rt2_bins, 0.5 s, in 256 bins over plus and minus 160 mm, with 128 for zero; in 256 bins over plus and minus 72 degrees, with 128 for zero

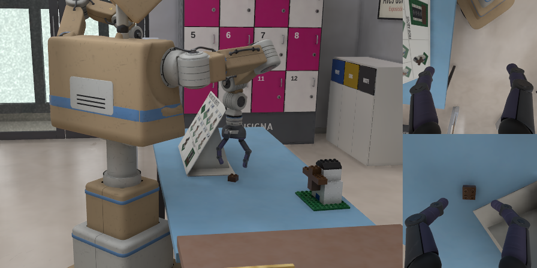R 394 -189 73, 0 0 -100, -19 98 0, 77, tips 0 -47 146, 0 46 147. L 309 240 295, 0 0 -100, -86 50 0, 126, tips 0 75 146, 0 -73 147. Base. Camera -1112 -1139 629, 78 57 -24, 59 -81 1

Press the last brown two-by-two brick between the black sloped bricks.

0 129 127 109 129 128 128 141 128 137 128 128 119 128 128 128 128 128 128 128 0 128 128 128 128 128 128 128 128 128
